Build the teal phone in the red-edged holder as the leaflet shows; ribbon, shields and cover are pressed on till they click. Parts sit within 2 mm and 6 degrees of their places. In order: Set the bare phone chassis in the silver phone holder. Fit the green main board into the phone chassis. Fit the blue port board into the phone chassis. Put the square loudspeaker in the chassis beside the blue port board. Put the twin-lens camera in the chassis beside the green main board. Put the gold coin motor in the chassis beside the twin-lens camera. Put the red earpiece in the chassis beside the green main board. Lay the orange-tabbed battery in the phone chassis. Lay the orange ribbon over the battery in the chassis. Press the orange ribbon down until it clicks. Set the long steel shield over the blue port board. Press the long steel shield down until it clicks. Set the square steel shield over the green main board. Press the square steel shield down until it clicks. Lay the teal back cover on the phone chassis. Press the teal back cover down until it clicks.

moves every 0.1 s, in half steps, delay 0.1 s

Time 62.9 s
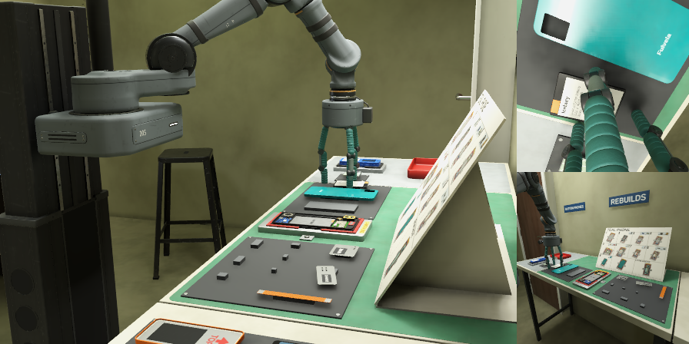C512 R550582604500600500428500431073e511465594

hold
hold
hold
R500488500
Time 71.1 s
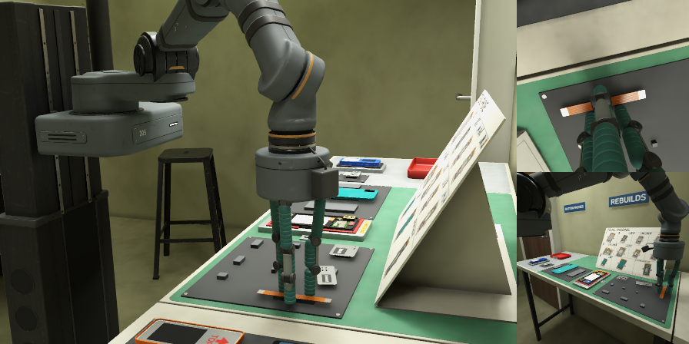C512 R511582445500600500401500483027e487472485

hold
hold
hold
hold
R500486500
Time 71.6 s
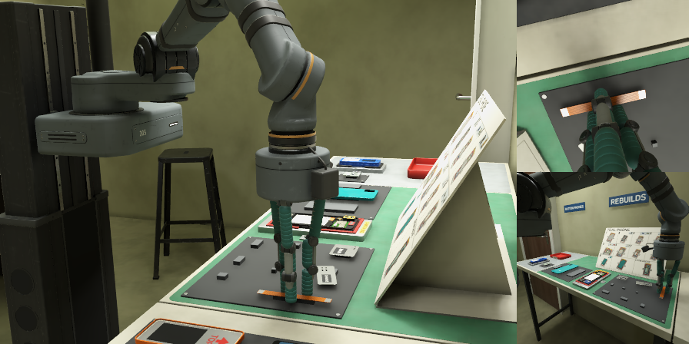C512 R511582445500600500401500483020e487472485

R501470502
R501460511
R503458524
R509474553
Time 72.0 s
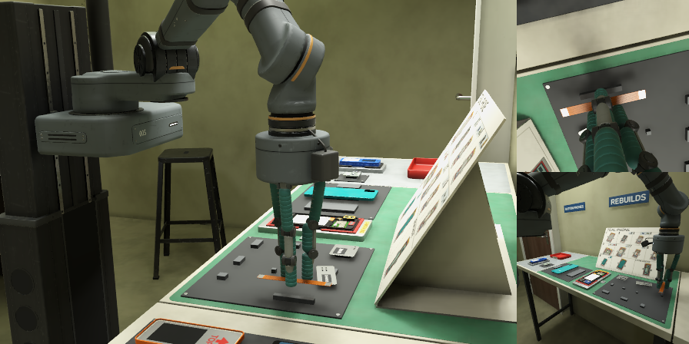C512 R511575448500600500401500483020e486466489

R515492582
R516500599e519474570
R519500606
R517500610
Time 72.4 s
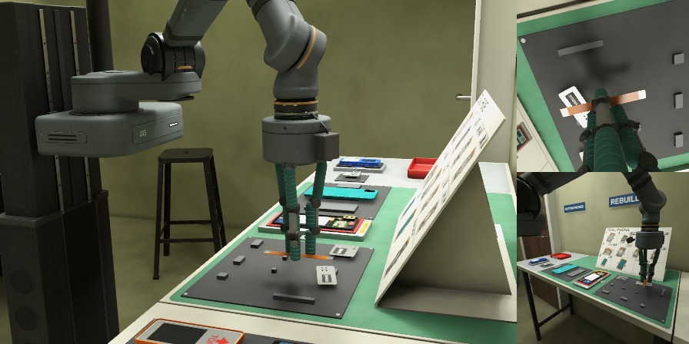C512 R514574468500600500401500483020e490459503

R517500610
R518500608
R518500608
R518500608
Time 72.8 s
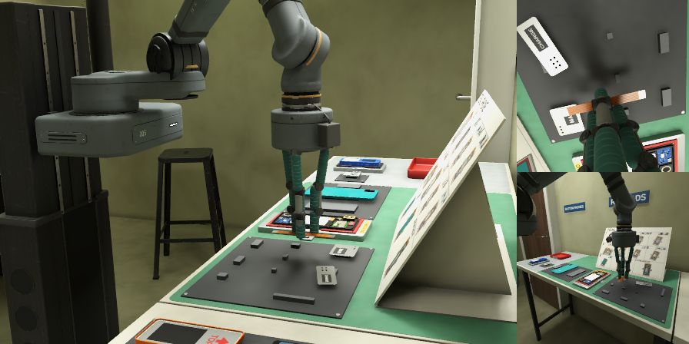C512 R518574492500600500401500483020e493453520

R518500608
R519500606
R518502601
R513506583
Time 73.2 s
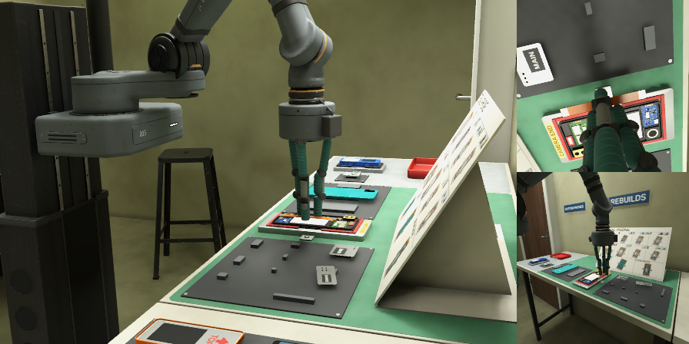C512 R522574516500600499401500483020e496450536

R509508559
R506510529502498499500
R502512509
hold
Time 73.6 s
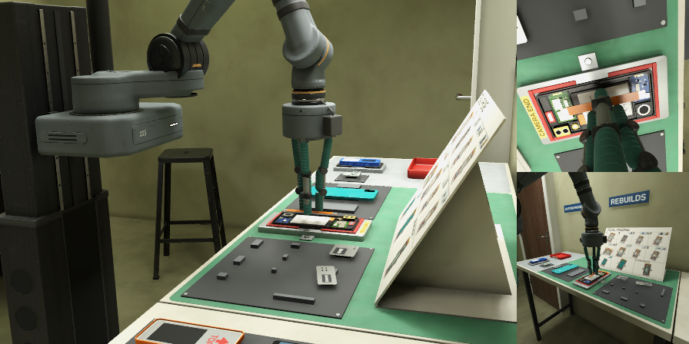C512 R523576524500600500402500482020e498451541

R500502500
hold
hold
R500508500
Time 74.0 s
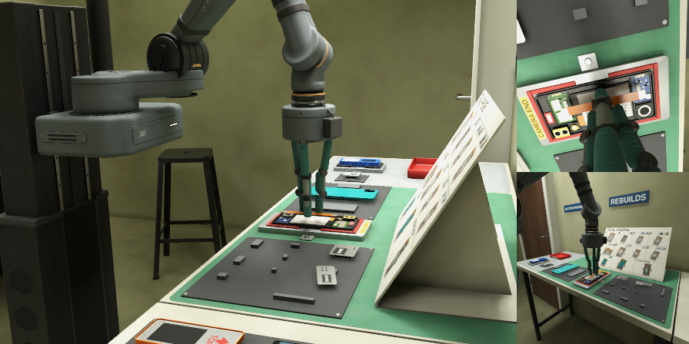C512 R523576524500600500402500482020e498451541

R498516499
R500516500
R501510498
hold
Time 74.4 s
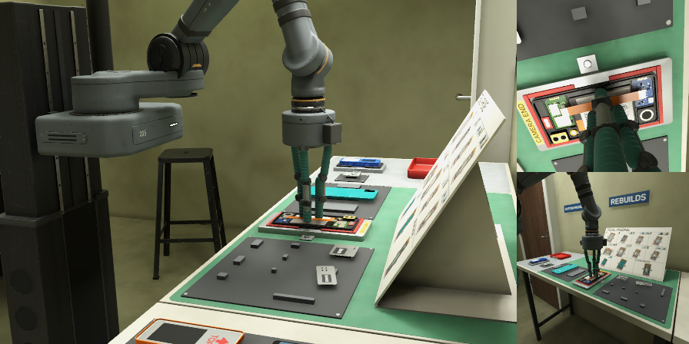C512 R523579524500600500402500482020e500453539

R500502500
hold
R500502500499500502506
hold
R500500500500500500500
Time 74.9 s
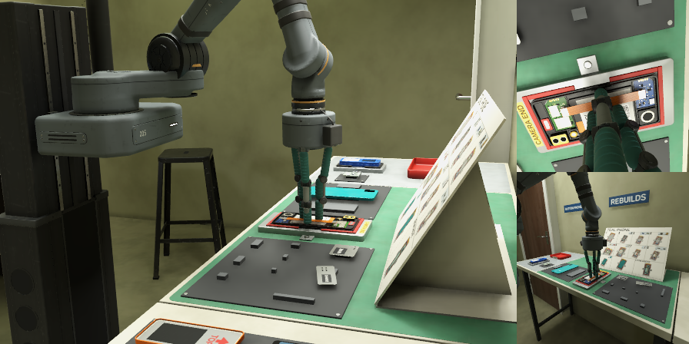C512 R523580524499600500402499482024e500454539

hold
hold
hold
R500498500
R500494500
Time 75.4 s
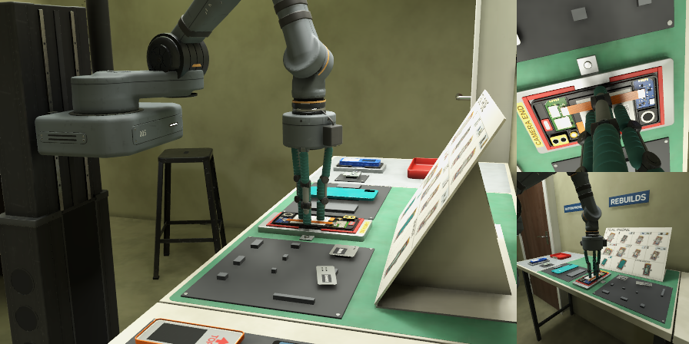C512 R523579524500600500402500482026e500453539

R500494500
R498496499500500500482
R499498498
R499500496
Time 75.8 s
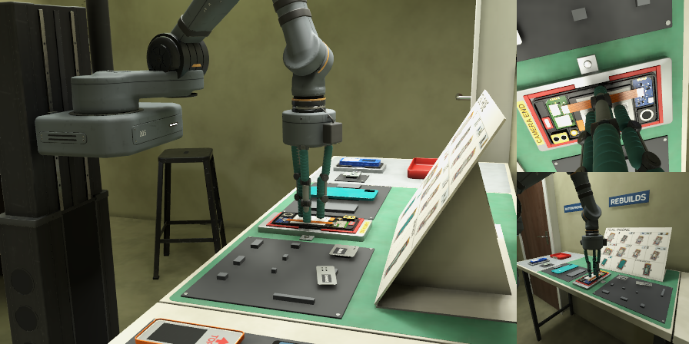C512 R523578524500600500402500482022e499453540

R499504496
R499506496
R499508498
R498506499
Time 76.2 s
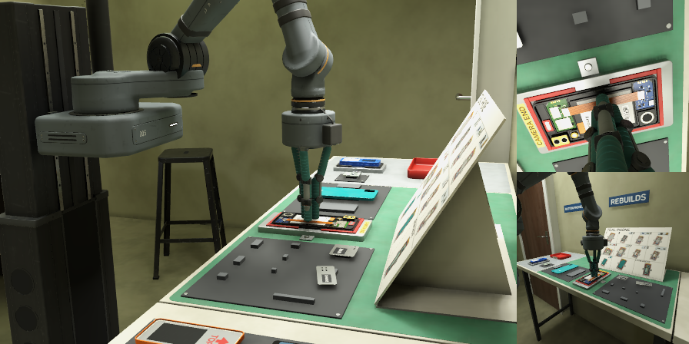C512 R523579523500600500402500482007e500454539

R500506500
R500504500
R500504500
hold
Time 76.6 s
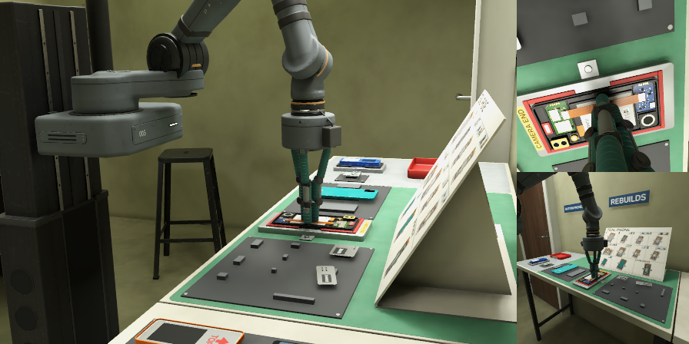C512 R522580523500600500402500482007e500454538

hold
R500506500
hold
R500510500
R500514500
R500516500
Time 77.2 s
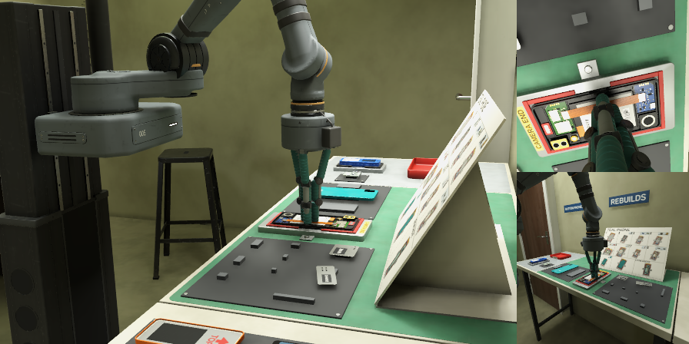C512 R522580523500600500402500482007e500454538

R502518501
hold
R502518501502500501500
R500514500
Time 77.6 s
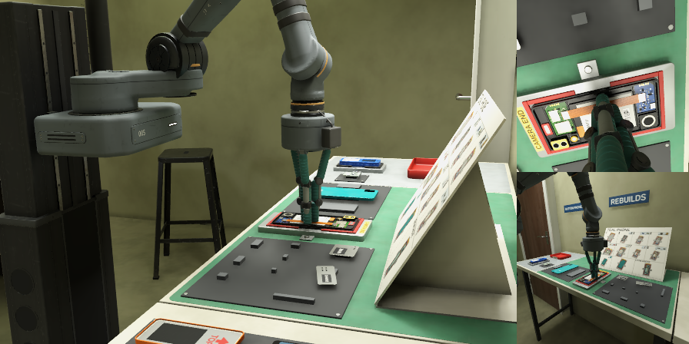C512 R522580523500600500402500483007e500454538

R500510500
R500506500
R500504500
R500502500
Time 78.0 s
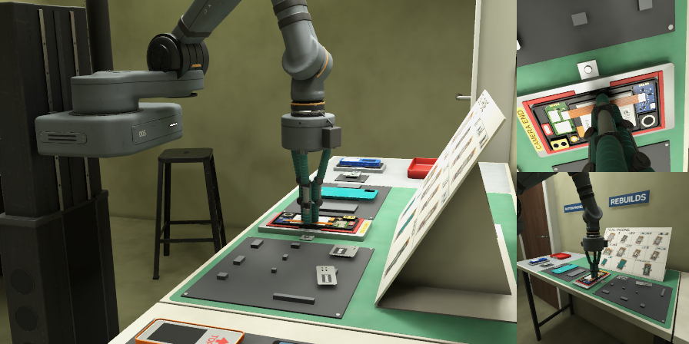C512 R522580523500600501402500483007e500454538

hold
hold
R500490500
R501476498500500500535
R501468490
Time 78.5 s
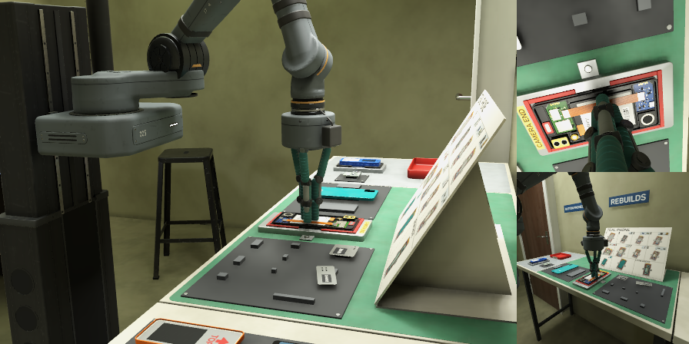C512 R522578523500600501402500483008e499452539

R501470477500496500500
R501482448500492500500
R501494419500490500500
R501500400500490500500
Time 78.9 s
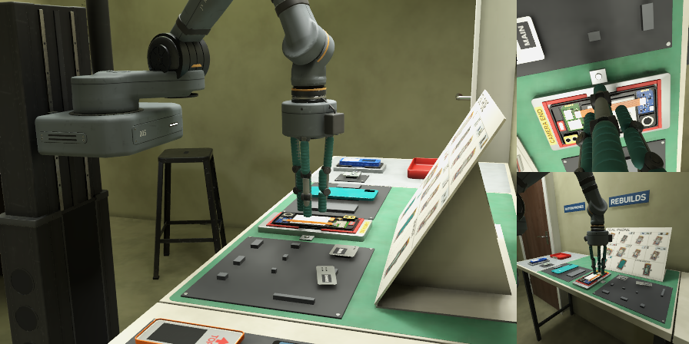C512 R523573512500600500403500478040e496451533

R500500394500488500500
R498500393500486500500
R500502394498486499500
R501502392498486499500
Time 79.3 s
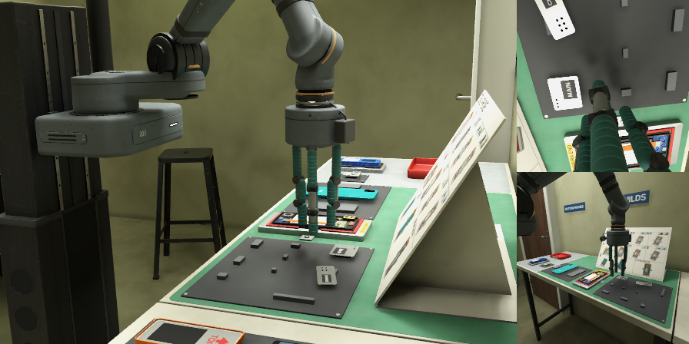C512 R523573488499600501405500468042e496456516

R500500394498488499500
R500500394498488499500
R500502402499488498500
R501508421499490498500
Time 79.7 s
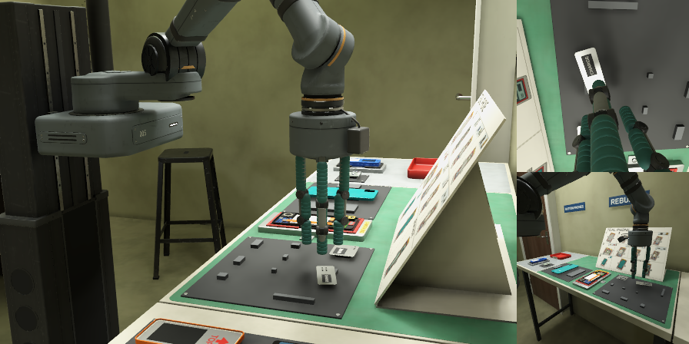C512 R523573465499600501409500459042e494463500

R501514446498494499500
R502514473
R501512490498498499500
R501506498
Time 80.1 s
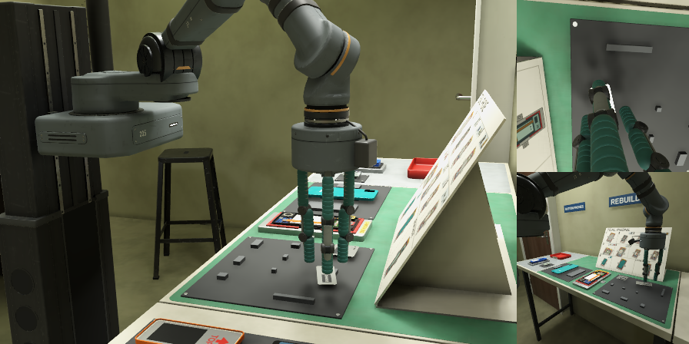C512 R523576457499600500410500456042e494467495

hold
hold
R500514500
R500528500
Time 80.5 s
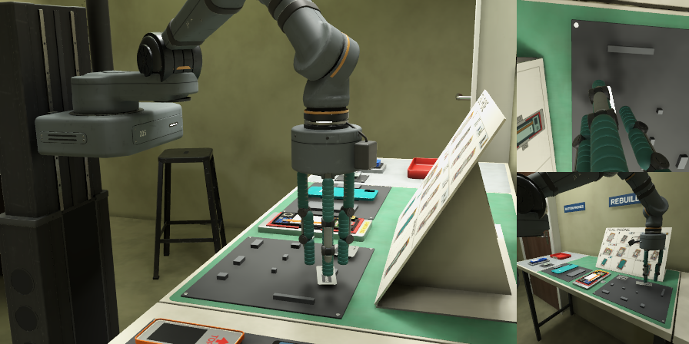C512 R523578457500600500410500456042e495468494

R501526498501502498500
R501516498
R498508499500500500500
R500504500
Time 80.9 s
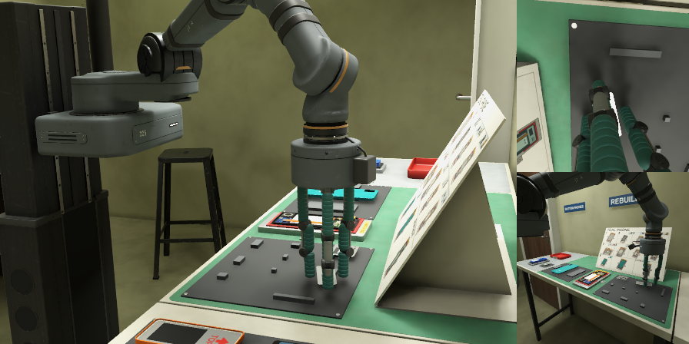C512 R523582457500600500410500456042e495471493

hold
hold
R500500500500500500491
hold
hold
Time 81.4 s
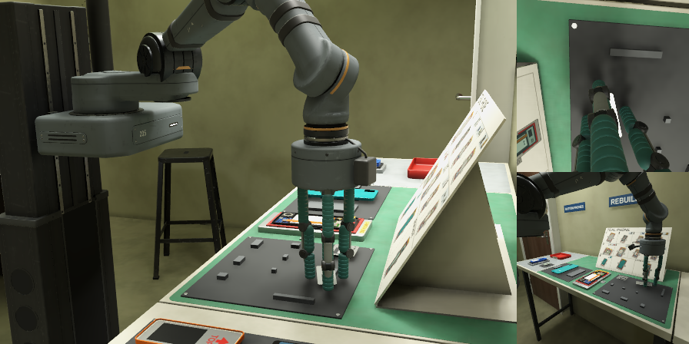C512 R523582457500600500410500456040e495471493

hold
hold
hold
R500488500
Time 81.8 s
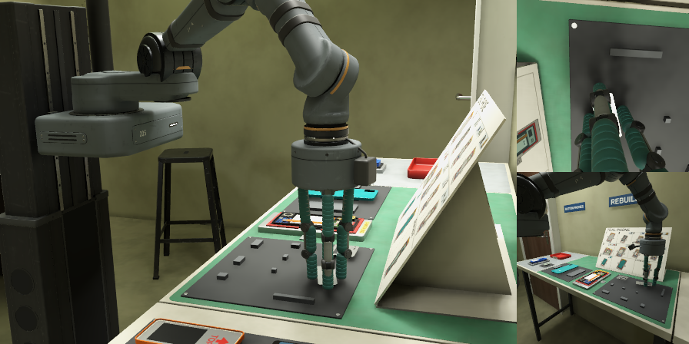C512 R523582457500600500410500456034e495471493

R499474502
R498462508
R497458518502502501500
R492472541500506500500
